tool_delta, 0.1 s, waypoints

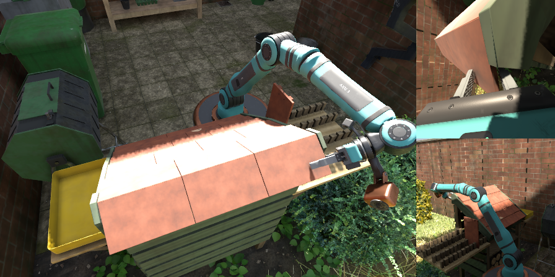R 332 611 430, -84 54 -2, 43 68 60, 51. Base. Camera 1630, 0 75 66, 100 0 0

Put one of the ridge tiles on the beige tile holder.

R500500499500500500460 B501500500
